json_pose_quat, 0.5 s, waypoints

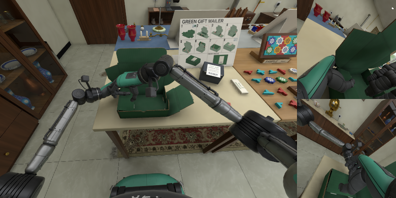R 447 82 922, 5 25 -97, 20 95 25, 57, tips 15 11 124, 21 83 125, 4 83 125, -13 83 122, -27 86 110. L 540 76 862, -15 -95 -28, -99 14 7, 38, tips 23 -23 124, 21 -76 126, 4 -77 126, -13 -101 122, -27 -90 109. Base. Head -3 43. Camera 139 -5 1281, 63 -4 -77, -5 -100 1
{"right": {"position": [0.447, 0.082, 0.922], "rotation": [0.012, 0.105, 0.986, 0.126], "gripper": 0.057, "thumb": [0.015, 0.011, 0.124], "index": [0.021, 0.083, 0.125], "middle": [0.004, 0.083, 0.125], "ring": [-0.013, 0.083, 0.122], "little": [-0.027, 0.086, 0.110]}, "left": {"position": [0.540, 0.076, 0.862], "rotation": [0.472, 0.541, -0.588, 0.373], "gripper": 0.038, "thumb": [0.023, -0.023, 0.124], "index": [0.021, -0.076, 0.126], "middle": [0.004, -0.077, 0.126], "ring": [-0.013, -0.101, 0.122], "little": [-0.027, -0.090, 0.109]}, "base": [0.000, 0.000, 0.000], "head": [-0.052, 0.752]}

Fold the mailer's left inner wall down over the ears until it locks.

{"right": {"position": [0.447, 0.102, 0.899], "rotation": [0.001, 0.025, 0.999, 0.026], "gripper": 0.062, "thumb": [0.015, 0.009, 0.124], "index": [0.021, 0.084, 0.125], "middle": [0.004, 0.085, 0.125], "ring": [-0.013, 0.086, 0.122], "little": [-0.027, 0.087, 0.110]}, "left": {"position": [0.538, 0.076, 0.856], "rotation": [0.476, 0.537, -0.589, 0.372], "gripper": 0.035, "thumb": [0.015, -0.023, 0.124], "index": [0.021, -0.074, 0.126], "middle": [0.004, -0.073, 0.124], "ring": [-0.013, -0.101, 0.121], "little": [-0.028, -0.090, 0.109]}, "base": [0.000, 0.000, 0.001], "head": [-0.049, 0.753]}
